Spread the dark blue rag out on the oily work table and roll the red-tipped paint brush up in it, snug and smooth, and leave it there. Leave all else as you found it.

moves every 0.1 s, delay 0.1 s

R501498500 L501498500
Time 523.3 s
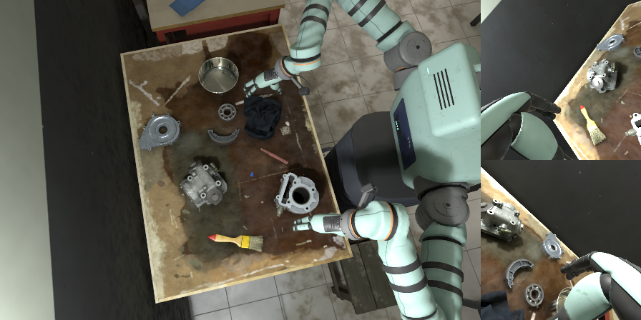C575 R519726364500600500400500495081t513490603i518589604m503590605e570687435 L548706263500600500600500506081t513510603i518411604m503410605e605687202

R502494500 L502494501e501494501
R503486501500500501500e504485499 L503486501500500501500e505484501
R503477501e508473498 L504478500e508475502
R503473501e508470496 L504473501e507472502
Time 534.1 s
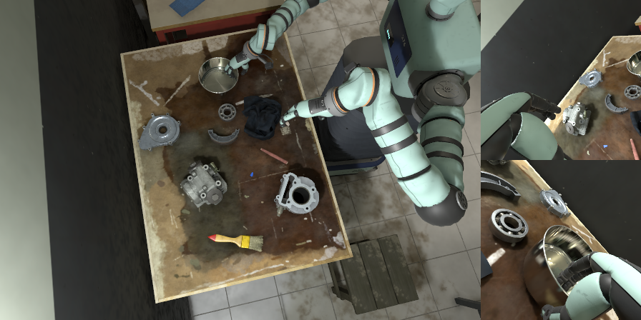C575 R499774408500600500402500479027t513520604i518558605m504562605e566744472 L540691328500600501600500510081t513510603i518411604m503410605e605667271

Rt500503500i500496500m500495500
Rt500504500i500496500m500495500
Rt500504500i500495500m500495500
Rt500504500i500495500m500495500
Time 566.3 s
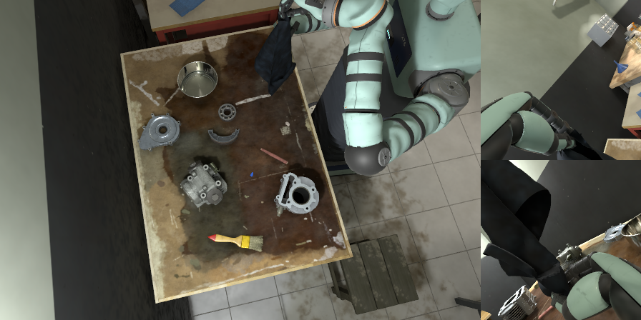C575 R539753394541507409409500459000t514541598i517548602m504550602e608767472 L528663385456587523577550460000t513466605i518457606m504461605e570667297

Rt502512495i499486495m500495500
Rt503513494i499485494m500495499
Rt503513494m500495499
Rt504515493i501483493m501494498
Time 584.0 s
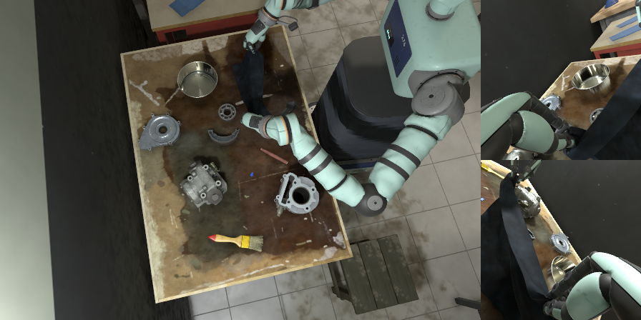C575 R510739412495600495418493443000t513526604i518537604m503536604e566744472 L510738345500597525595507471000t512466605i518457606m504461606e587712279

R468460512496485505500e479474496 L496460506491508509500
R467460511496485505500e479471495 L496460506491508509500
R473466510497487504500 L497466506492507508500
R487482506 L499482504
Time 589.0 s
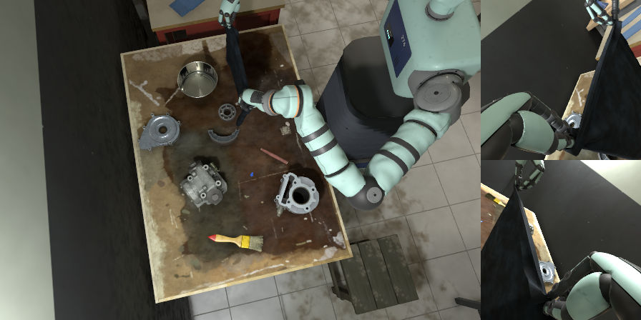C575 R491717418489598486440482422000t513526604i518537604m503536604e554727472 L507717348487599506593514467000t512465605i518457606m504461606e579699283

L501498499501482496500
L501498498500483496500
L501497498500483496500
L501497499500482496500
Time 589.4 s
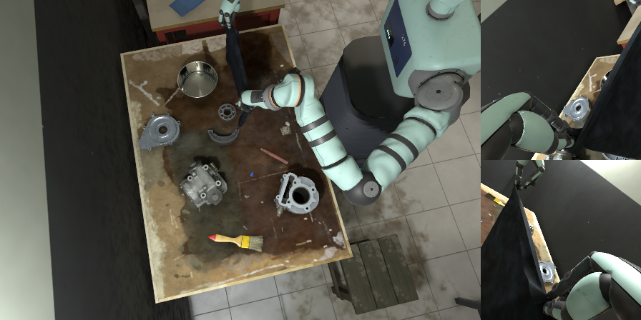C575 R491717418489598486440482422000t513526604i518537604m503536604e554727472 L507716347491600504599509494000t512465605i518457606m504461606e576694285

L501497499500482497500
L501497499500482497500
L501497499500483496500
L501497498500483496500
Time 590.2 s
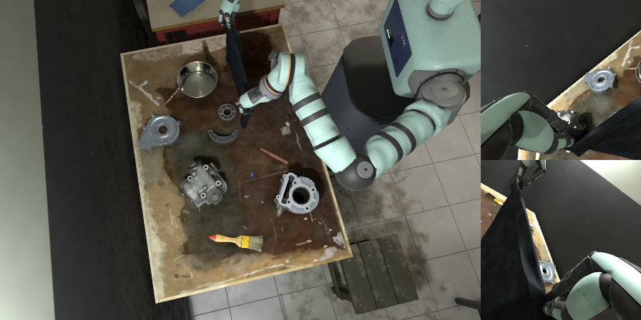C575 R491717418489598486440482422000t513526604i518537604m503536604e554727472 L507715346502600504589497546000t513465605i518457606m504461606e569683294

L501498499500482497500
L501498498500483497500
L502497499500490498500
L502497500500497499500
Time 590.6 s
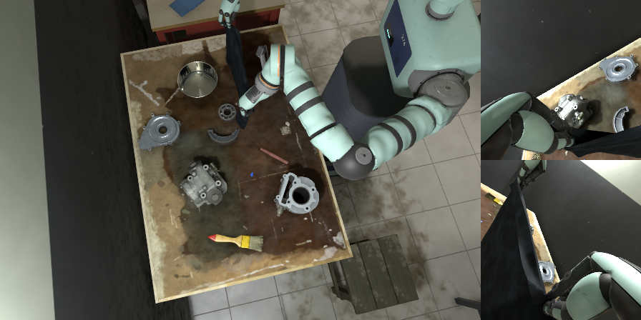C575 R491717418489598486440482422000t513526604i518537604m503536604e554727472 L507715345505600505574493567000t513465605i518456606m504461606e567677298

hold
hold
hold
L501499500
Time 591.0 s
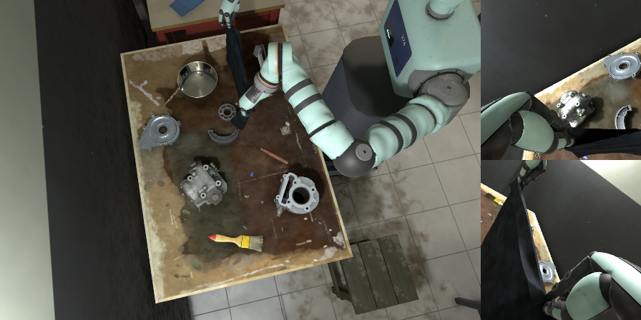C575 R491717418489598486440482422000t513526604i518537604m503536604e554727472 L507715345506600505573492567000t513465605i518457606m504461606e567677298

hold
hold
hold
hold
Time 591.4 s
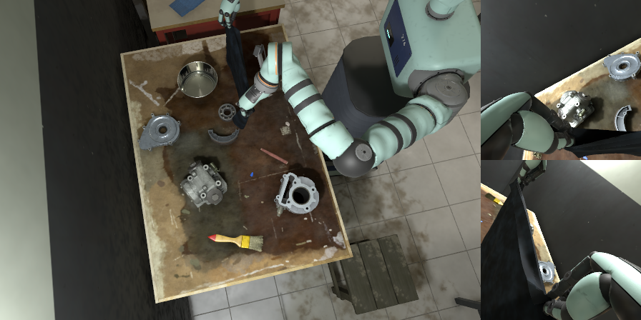C575 R491717418489598486440482422000t513526604i518537604m503536604e554727472 L507715345506600505573492567000t513465605i518457606m504461606e567677298

hold
hold
hold
hold
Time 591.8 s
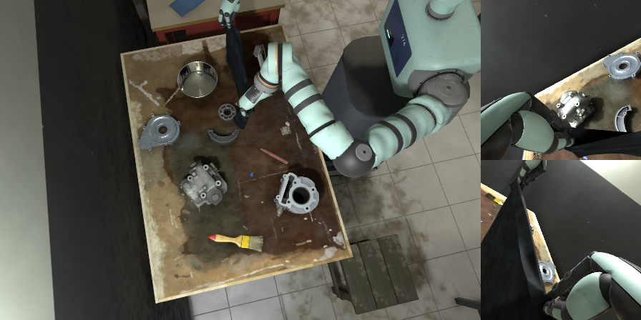C575 R491717418489598486440482422000t513526604i518537604m503536604e554727472 L507715345506600505573492567000t513465605i518457606m504461606e567677298

hold
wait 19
R506517503 L506519503501500500500
R512535506501500500500 L512539506e498527497
R518538506505499497500 L519543507502501498500
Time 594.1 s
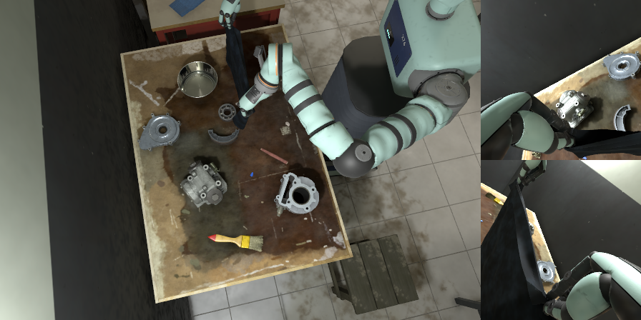C575 R493723419489598486440482422000t513526604i518537604m503536604e558733473 L509722346506600506573492567000t513465605i518457606m504461606e567682297

R523535506509498493500e511514506 L524538507504502496500
R527533505512498491500 L528534506505503494500
R529531505514497490500 L530532506505503493500
R529530505515497489500 L531531506506503493500
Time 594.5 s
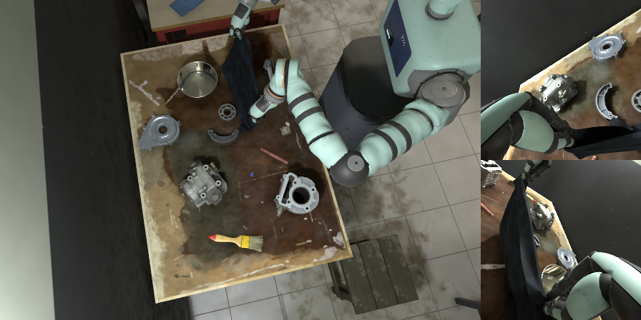C575 R503739421499600500441499419000t513526604i518537604m503536604e563738477 L519739349513599511575483564000t513465605i518457606m504461606e569691293

R529531506515497489500 L531531507506503493500
R529531505515497489500e503501506 L531531507506502493500
R529531505515498490500e504503504 L531531506505502493500
R530530505511498492500e509507506 L531531506504502495500
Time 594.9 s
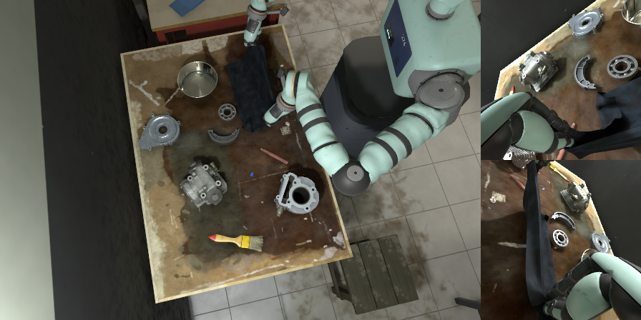C575 R516754424514596523446527420000t513526604i518537604m503536604e565739481 L533753352523596519575471559000t513464605i518457606m504461606e572699290

R530529507507498494500e515513508 L531530507503502497500
R531529508 L531529507
R531528507 L530528507
R530527507 L530527507e507524501
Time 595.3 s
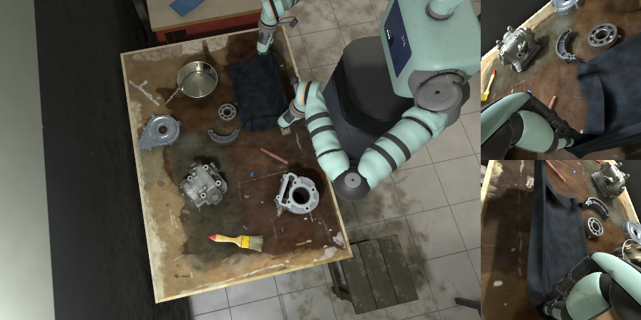C575 R530767427520593531450537422000t513526604i518537604m503536604e575747486 L547767355527594521575466557000t513464605i518457606m504460606e575709289

R528526507499500500500 L528525506
R523520505495500503500 L522520505499500502500
R517515504490500506500 L517514504498500503500
R512511505487500508500e544521502 L513510503496500504500
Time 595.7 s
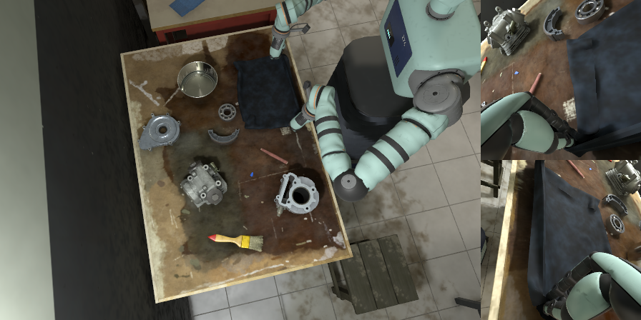C575 R541778429517595526449531420000t513526604i518537604m503536604e591755489 L557777358525595520576468557000t513465605i518457606m504461606e577717290

R509509505486500509500 L510508503496500505500
R509508504485500509500 L509507503496500505500e508526506
R508507503486500509500 L508505502496500505500e519538505
R505504502492501506500 L505503501e515527503
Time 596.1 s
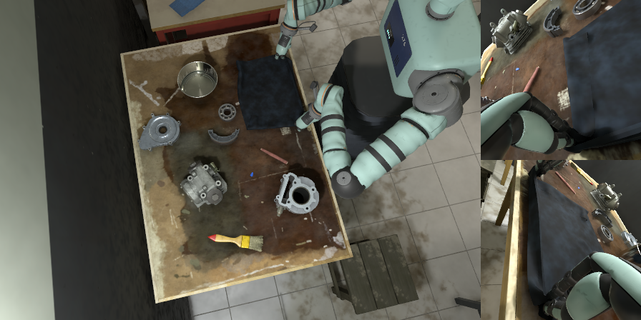C575 R544782430504600505447506416000t513526604i518537604m503536604e610762489 L561781359519597515577476559000t513465605i518457606m504461606e580727293

R502500501 L502500500e506510501
hold
hold
hold
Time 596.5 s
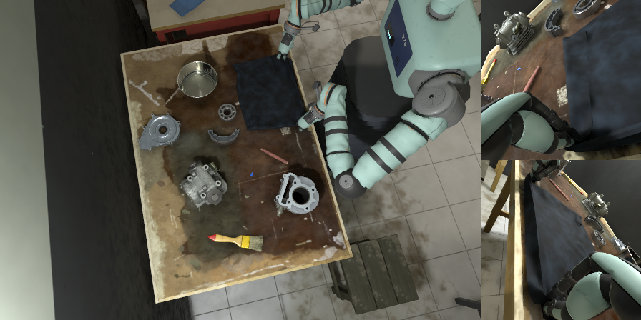C575 R545783431500600500446500416000t513526604i518537604m503536604e613762489 L562782359517598513578478559000t513465605i518457606m504461606e582730293

hold
L502498499
hold
hold
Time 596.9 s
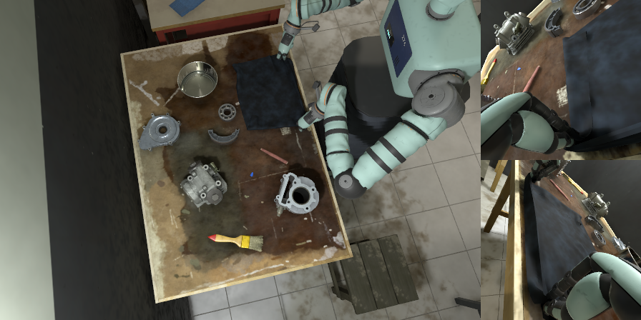C575 R545783431500600500446500416000t513526604i518537604m503536604e613762489 L562782359517598513578479559000t513465605i518457606m504461606e582729293

hold
Lt503475487i497518491m501509495
Lt502487494i498509496m500501498
Lt500501498i499498499m500493499
Lt500506500i499492500m500490500
Lt500507500i500494499m501491500
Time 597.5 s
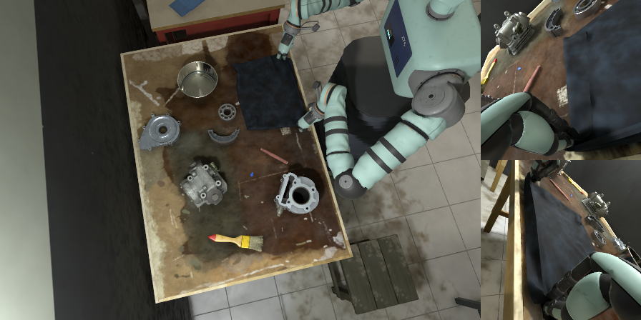C575 R545783431500600500446501416000t513526604i518537604m503536604e613762489 L562782359517598513578479559000t512466604i518455606m503457605e582729293

Lt500506500
Lt500502500i500499500m500499500
Li500501500
Lt500503500i500497500m500497500
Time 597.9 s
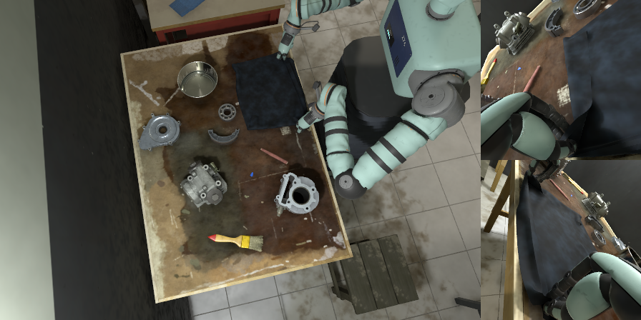C575 R545783431500600500446501416000t513526604i518537604m503536604e613762489 L562782358517598513578479559009t513472604i518450605m503450605e582729293

Li500497500
hold
hold
Lt500504500i500496500m500496500
hold
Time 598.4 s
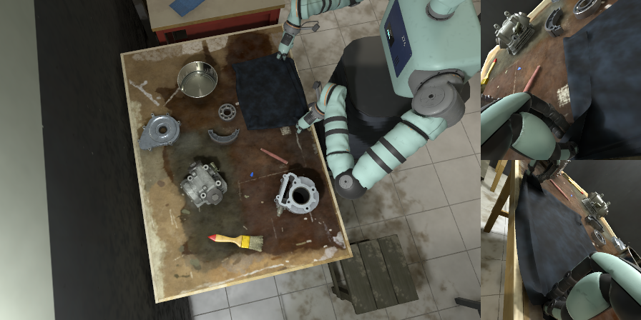C575 R545783431500600500446501416000t513526604i518537604m503536604e613762489 L562782358517598513578479559015t512475604i518447605m504447605e582729293

hold
hold
Lt500504500i500496500m500496500
hold
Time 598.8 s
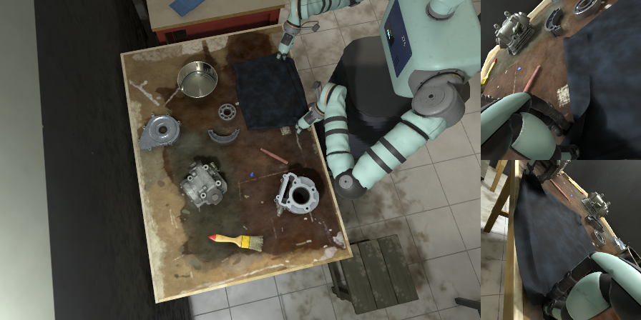C575 R545783431500600500446501416000t513526604i518537604m503536604e613762489 L562782359517598513578479559024t512479604i518442605m504443605e582729293

hold
hold
L500491497t500504500i500496500m500496500
L499476492500502501500e499487492
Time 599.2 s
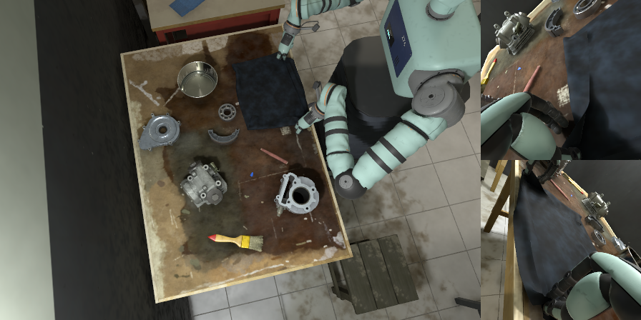C575 R545783431500600500446501416000t513526604i518537604m503536604e613762489 L562781358517598513578478559031t512482604i518439605m504439605e582728292

L493473493499506502500t500505500i500495500m500495500e500487491
L485483500498512504500
L479492505498516505500t501505500i500496500m500496500
L476497508498517505500i500497500m500497500
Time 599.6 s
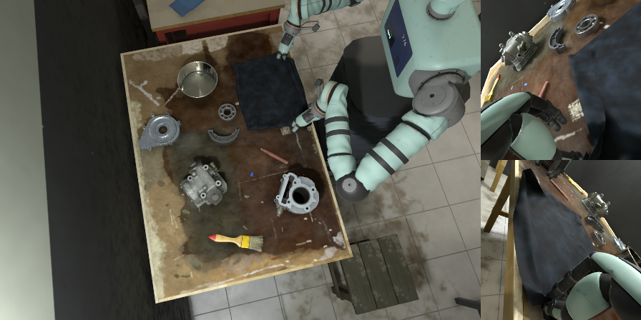C575 R545783431500600500446501416000t513526604i518537604m503536604e613762489 L555773357514599509587484546041t512487604i518434605m504434605e582725290

L475498509498518506500t500505500i500496500m500496500
L475498509499518506500i500497500m500497500
L475498508499517506500t500504500i500496500m500496500
L475498508498517506500t500504500i500496500m500496500
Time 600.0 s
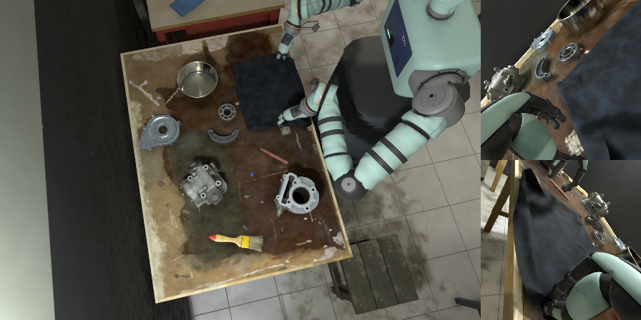C575 R545783431500600500446501416000t513526604i518537604m503536604e613762489 L545773361509600504597491524049t513492604i518430605m504430605e581726291

L475498509498518506500t500504500i500496500m500496500
L475498509499518506500t500504500i500496500m500496500
L480499506500514505500
L491499503i500499500
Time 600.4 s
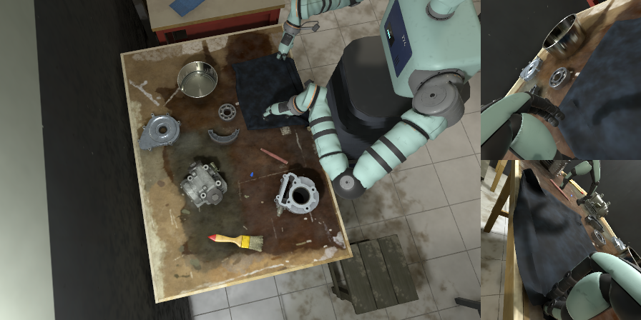C575 R545783431500600500446501416000t513526604i518537604m503536604e613762489 L533773364500600500600500497060t513496604i518425605m503425605e579724292

hold
L501498500500500501500
hold
hold
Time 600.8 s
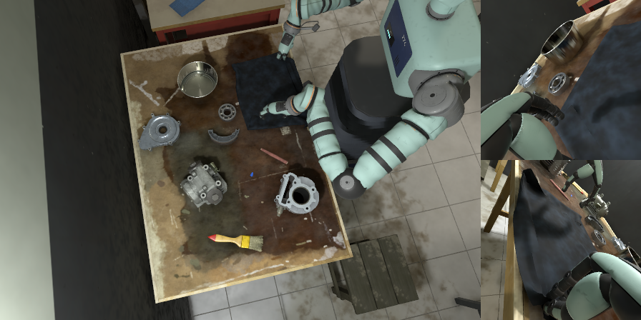C575 R545783431500600500446501416000t513526604i518537604m503536604e613762489 L532773365499600500600501496060t513497604i518424605m503424605e579724292

L501500500
L498509500500499499500t500501500i500499500
L495518501500497499500m500499500
L494522502500497500500t500501500
L495520501500497500500i500499500m500499500
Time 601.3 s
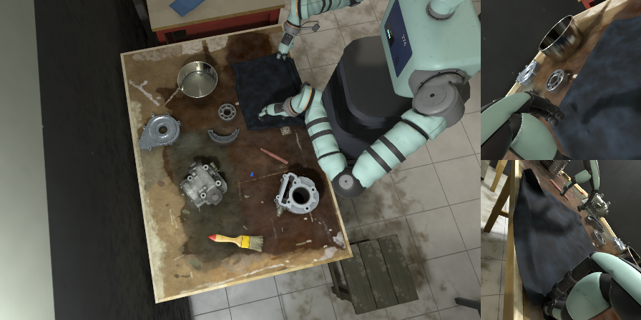C575 R545783431500600500446501416000t513526604i518537604m503536604e613762489 L531777365500600500600500498061t513498604i518424605m503424605e579726294

L497511501
L499503500
hold
hold
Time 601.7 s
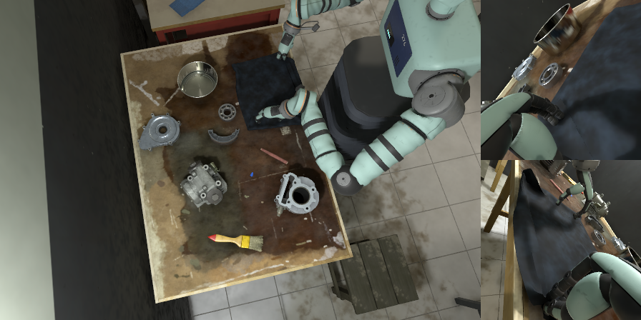C575 R545783431500600500446501416000t513526604i518537604m503536604e613762489 L529783365501600500600499500063t512498604i518423605m503423605e580730296

hold
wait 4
L502499495500498500500
L503499489500495500500
L503498486500494500500
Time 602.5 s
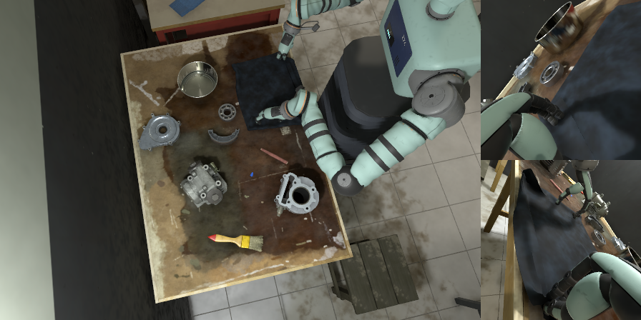C575 R545783431500600500446501416000t513526604i518537604m503536604e613762489 L530783363501600500600499504063t513498604i518423605m503423605e581730294

L503498485500495500500
L503499485500495500500
L503500485500494500500
L503500486500494500500
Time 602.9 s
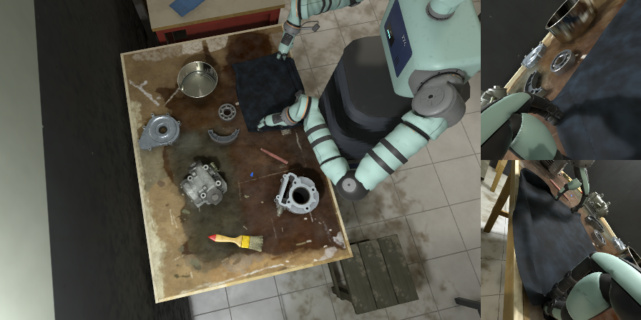C575 R545783431500600500446501416000t513526604i518537604m503536604e613762489 L531783357501600500599499511063t513498604i518423605m503423605e583729292

L502499486500495500500
L502499486500495500500
L503499486500495500500
L502499490499496500500
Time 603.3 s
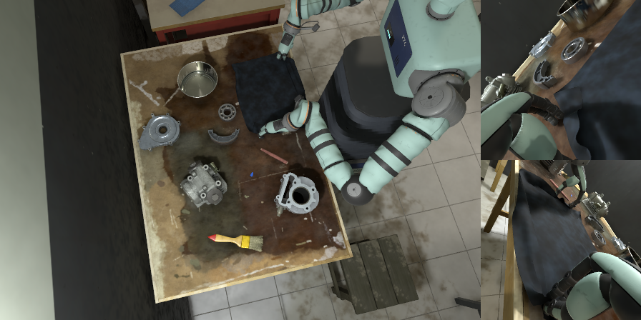C575 R545783431500600500446501416000t513526604i518537604m503536604e613762489 L531784351501600501598499519063t513498604i518423605m503423605e586729288

hold
hold
hold
hold
L500484505501501500500
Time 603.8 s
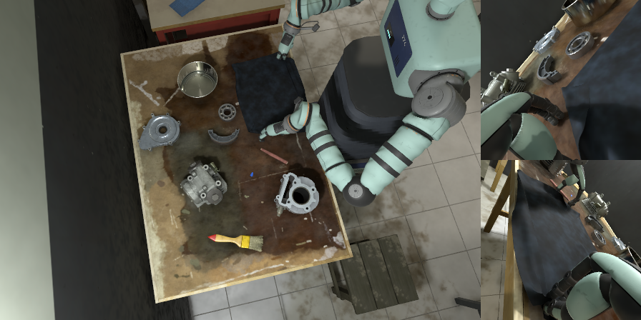C575 R545783431500600500446501416000t513526604i518537604m503536604e613762489 L531784349501600500598499522063t512498604i518423605m503423605e587729287

L498472510503501499500
R501498500 L495478514507503497500
L492488518511505495500
L490494519512506494500
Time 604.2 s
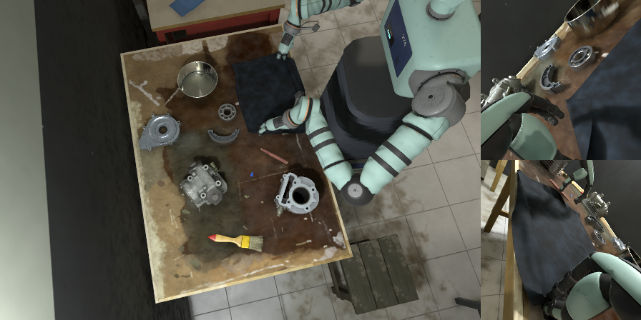C575 R545783431500600500446501416000t513526604i518537604m503536604e613762489 L530776354504600507598494518063t513498604i518423605m503423605e584726288

L491497519512505494500
L493501516511504496500
L494505512509503497500
L497512507
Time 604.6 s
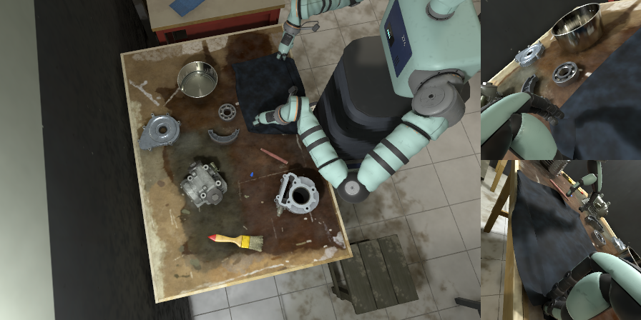C575 R545783431500600500446501416000t513526604i518537604m503536604e613762489 L526776362513596523598484509063t513498604i518423605m503423605e582727290

L500516502501501500500
L501511500
hold
L501499500
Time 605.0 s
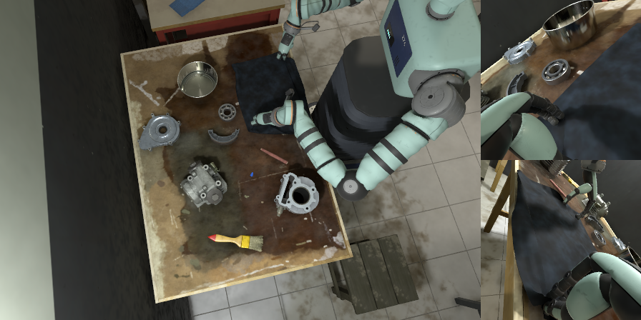C575 R545783431500600500446501416000t513526604i518537604m503536604e613762489 L525782364515596525598483507063t513498604i518423605m503423605e583729292

hold
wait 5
L501499495
L500499490
L500498487
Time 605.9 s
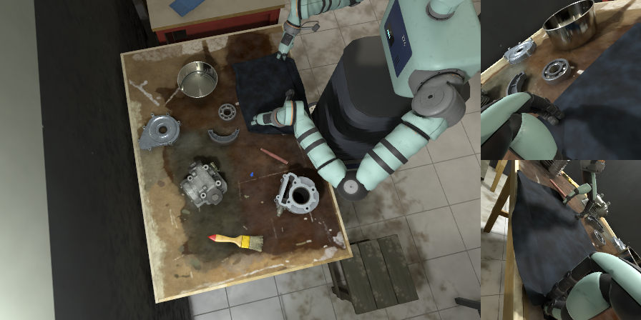C575 R545783431500600500446501416000t513526604i518537604m503536604e613762489 L525782362514596525598483508063t513498604i518423605m503423605e584729290

L500498486
L500499486
L500499486
L500499486
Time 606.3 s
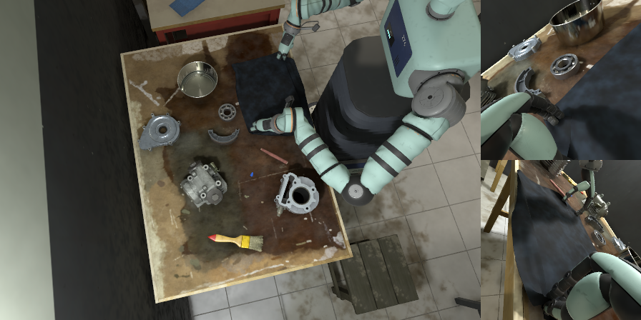C575 R545783430500600500446501416000t513526604i518537604m503536604e613762489 L525782356515596525598483507063t513498604i518423605m503423605e587727287

L500499486
L500499486
L500499486
L500500486
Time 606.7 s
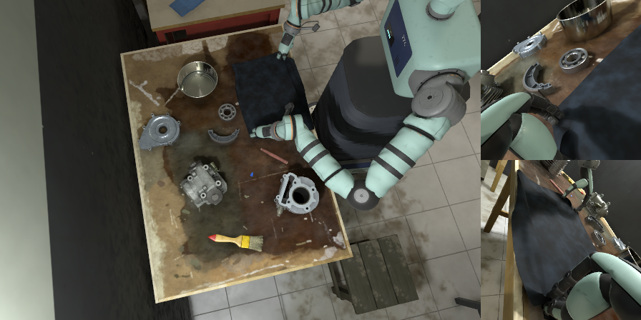C575 R545783431500600500446501416000t513526604i518537604m503536604e613762489 L524782350514596525598483507063t513498604i518423605m504423605e590725283

L499500487
L500499491
Lm499499500
hold
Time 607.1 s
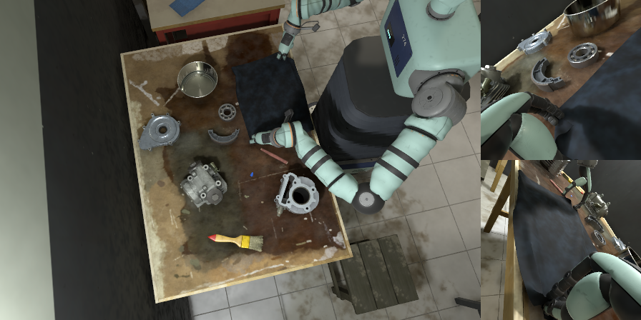C575 R545783430500600500446501416000t513526604i518537604m503536604e613762489 L524782345514596525598483507062t513498604i518423605m504424605e591724281

Lm499498501
hold
hold
Rt503525490i497486492m501494497
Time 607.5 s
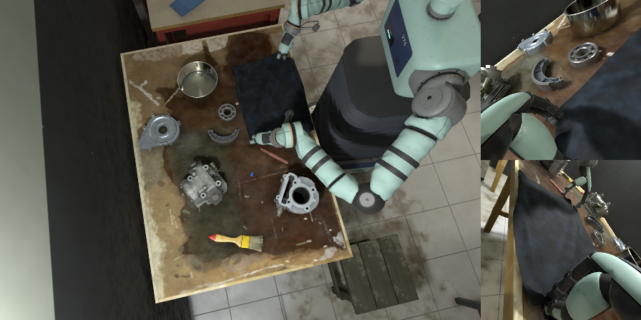C575 R545783430500600500446501416000t513526604i518537604m503536604e613762489 L524782345514596525598483507063t513498604i518423605m504423605e591724281

R501499501t502515495i499497498m500503500
Rt500500499i501517503m500514501 Lm499498500
R502499501t500490501i501523502m499523501
R502499502t500486502i500520501m500520501 Lm499497500
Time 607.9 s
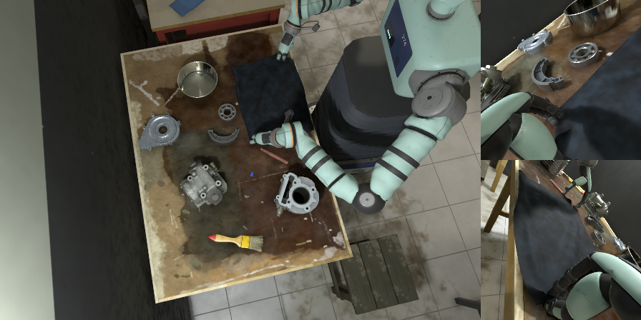C575 R545783431500600500446501416011t513526603i518550606m503549605e613762489 L524782345514596525598483507063t513498604i518423605m503423605e591724281

Rt500490501i499513499m500514500
R501498502m500506500
R502498502 Lm500498500
hold
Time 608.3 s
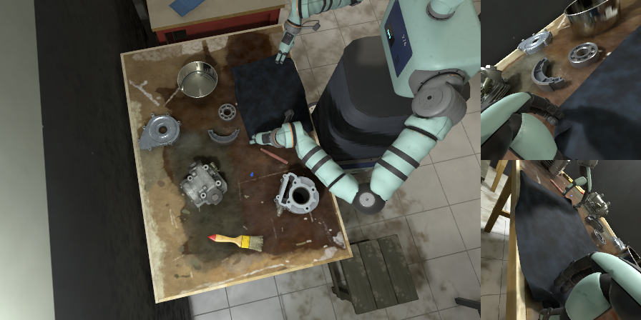C575 R545783432500600500446501416033t513516604i518562605m503562605e613762490 L524782345514596525598483507063t513498604i518423605m503423605e591724281

R501499501
R501499502
R502500502
R502501501
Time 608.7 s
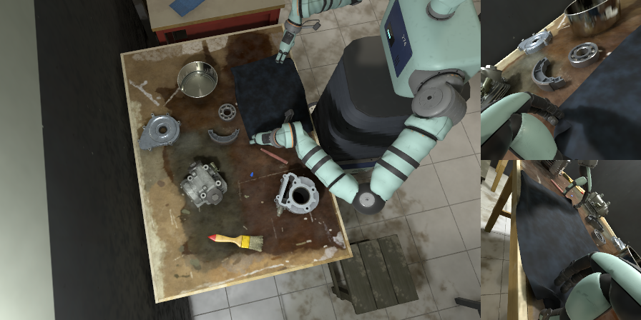C575 R546783432500600500446501416034t513516604i517563605m503563605e614762490 L524782345514596525598483507063t512498604i518423605m503423605e591724281

hold
hold
R501493500 L497484495
R501487501t500499500i500501500m500501500 L494469488500499500500
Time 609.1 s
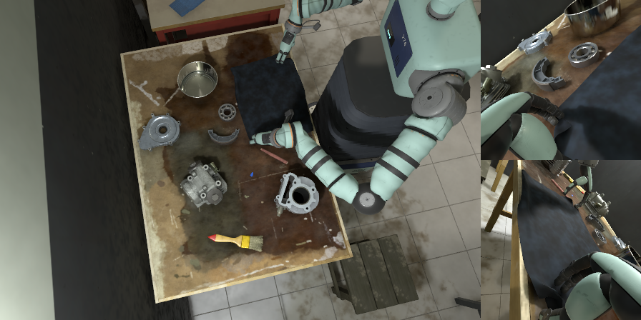C575 R546783432500600500446501416034t513516604i517563605m503563605e614761491 L523779344514596525598483508063t512498604i518423605m503422605e591722281

R501486501 L493466479497494500500m500501500
R501486500t500498500m500502500 L493470471494489501500t500499500i500501500m500502500
R499486500 L492474464492486502500
R498486500t500499500 L492476460492484502500m500502500
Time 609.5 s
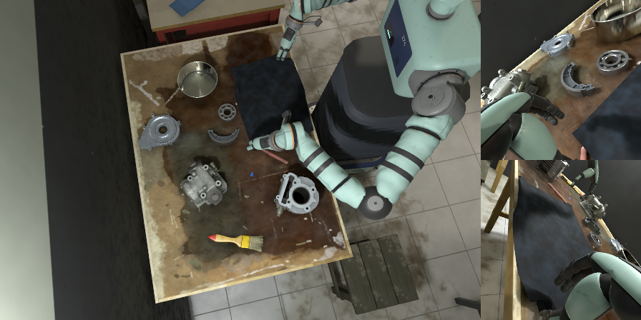C575 R546777432500600500446501416037t513514604i518564605m503564605e611760493 L519767332509598520596486523062t512498604i518424605m503423605e592713276

R496486500 L492478459491483502500i500501500
R494487500m500499500 L492479460491483502500t500499500m500502500
R492488501e487498499 L492482460491483502500i500501500
R490488501t500501500m501500500 L492485460491484502500t500499500m501500500
